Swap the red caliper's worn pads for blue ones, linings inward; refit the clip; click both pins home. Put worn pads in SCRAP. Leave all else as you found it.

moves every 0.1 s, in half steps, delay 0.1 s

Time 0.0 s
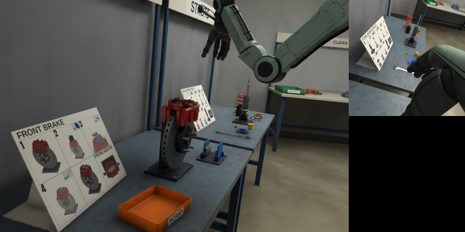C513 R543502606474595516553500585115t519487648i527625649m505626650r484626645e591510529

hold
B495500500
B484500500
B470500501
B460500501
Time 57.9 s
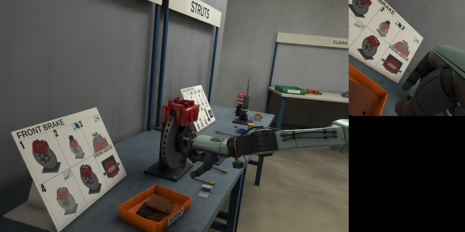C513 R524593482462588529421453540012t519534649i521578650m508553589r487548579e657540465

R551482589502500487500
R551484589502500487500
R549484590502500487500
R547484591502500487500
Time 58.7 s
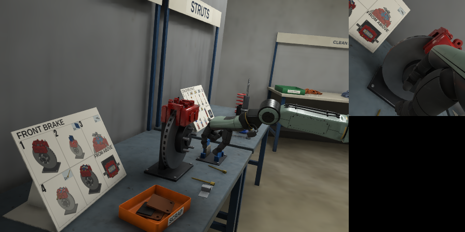C513 R545587522480593529413469539012t519534649i521578650m508553589r487548579e663540465

R527496600503500485500
R524498602503500485500
R517502603503500485500
R513504603502500487500
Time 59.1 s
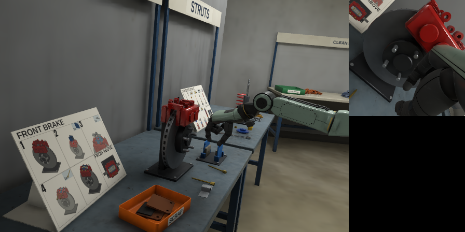C513 R551586545490595530410478538012t519534649i521578650m508553589r487548579e654540471

R506506603502500487500
R504508604501500486500
R500508604501500486500
R497510603502500487500
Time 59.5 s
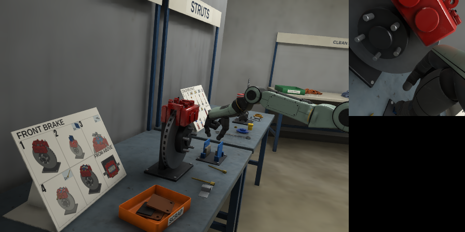C513 R552588568499595530408488537012t519534649i521578650m508553589r487548579e642536485

R497510603502500487500
R496512601502498487500
R495514595502498487500
R496518585503500489500
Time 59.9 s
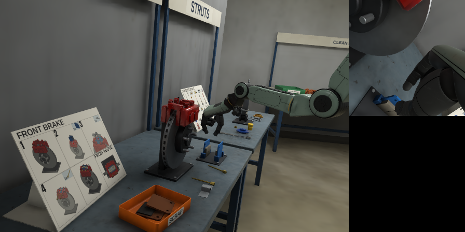C513 R551591591508595531407497536012t519534649i521578650m508553589r487548579e630528503

R498530565502500492500
R498542540501500495500
R498546520
R499542505
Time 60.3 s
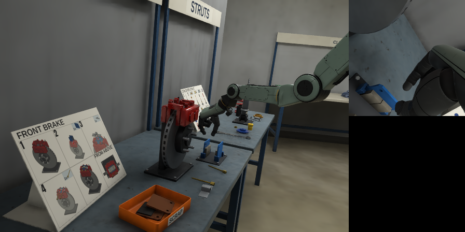C513 R551599604514594531407502536012t519534649i521578650m508553589r487548579e623520514

R499540498
R498536497
R499524498
R499510498
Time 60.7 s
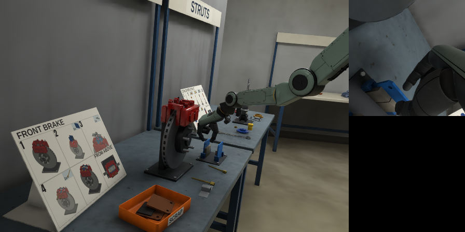C513 R551607604514594531407502536012t519534649i521578650m508553589r487548579e621517517

hold
hold
R500498500t500501500
Rt500505500i500497500
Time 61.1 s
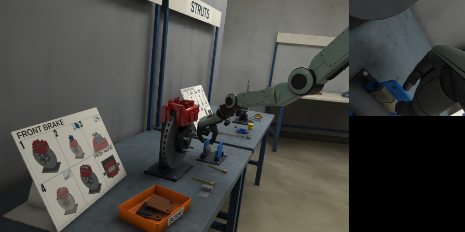C513 R551607604514594532407502536012t519534649i521578650m508553589r487548579e621517517

Rt500506499i500496500
Rt500506499i500496500
Rt500505500i500496500
Ri500496500
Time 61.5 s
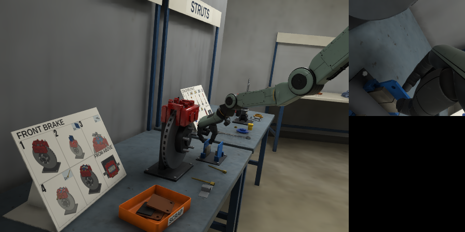C513 R551607604514594532407502536004t519541648i521574650m508553589r487548579e621517517

Rt500503500i500496500
Rt500504500i501495500
Rt500504500i501495500
Rt500504500i501495500
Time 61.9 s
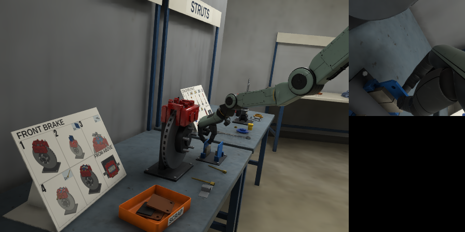C513 R551607604514594532407502536000t519545649i522568650m508553589r487548579e621517517

Rt500501500i500497500
Rt501506498i501495498m500500499r500500499
Rt501511496i501490496m500499496r500500496
Rt501515495i502487495
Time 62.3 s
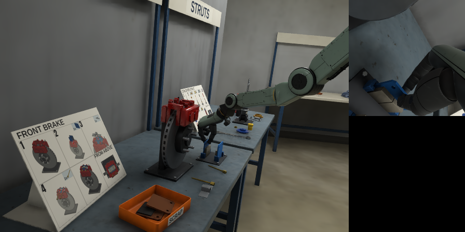C513 R551607604514594532407502536000t520547649i522566650m508552588r487549578e621517517

R500500500t501513495m500500496r500500496
Rt501513495i502487495m500500496r500500497
Rm500500496r500500497
R500498500m500500496r500501497
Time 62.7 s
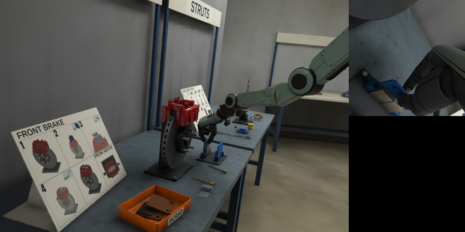C513 R551607604514594532407502536000t520547648i522566650m508552582r487549573e621517517

R500494500
R500478500m500500496r500501497
R500458500
R500446500m500501497r500501497
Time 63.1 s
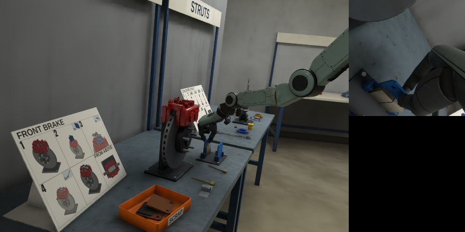C513 R551603604514594532407501536000t520547648i522566650m508552578r487550570e623519515

R500448500
R500464500
Rm500501499r500501499
hold
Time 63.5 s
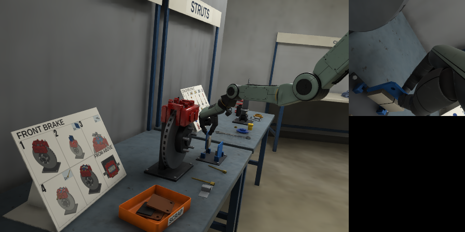C513 R551596604514594532407502536000t519547648i522566650m508554576r487551568e625521513

hold
R500474500
R499448498
R493422495
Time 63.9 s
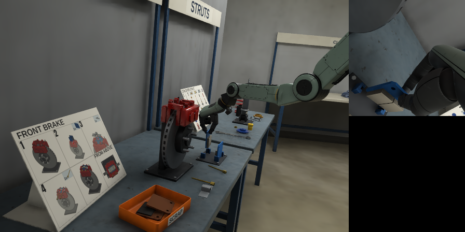C513 R551591604514594532407501536000t519547648i522566650m508554576r487551567e625522512

R488408491
R481400483498502501500
R473398476498504501500
R468396472498504501500
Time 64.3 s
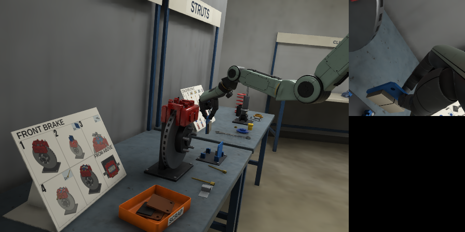C513 R547570600513594531407500537000t519547648i522566650m508554576r487551567e624523510

R465396471498504501500
R465398471498504501500
R465398471497504502500
R461400467
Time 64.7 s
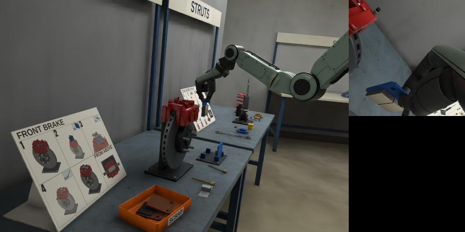C513 R540548594512595530408499540000t519547648i522566650m508554576r487551567e619520510

R458404462498504501500
R452414452498504501500
R448428442497504502500
R443446433497504502500
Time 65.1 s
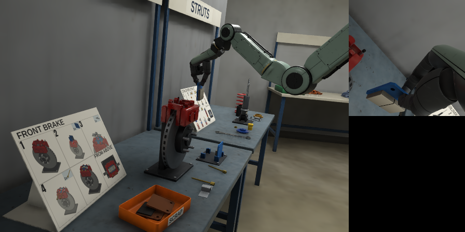C513 R530530584511595528409498542000t519547648i522566650m508554576r487551567e610515509

R440462428498504501500
R440478424498504501500t503513496
R439488422
R440492424498502501500
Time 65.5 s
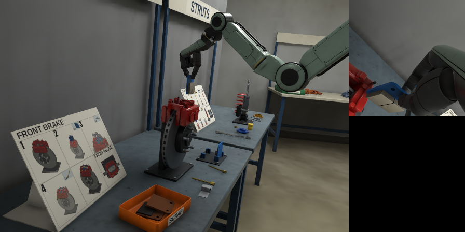C513 R517525567511596527411498545000t519547648i522566650m508554576r487551567e602513503

R447498427498502501500
R462508441499502503500
R477516460
R491512480
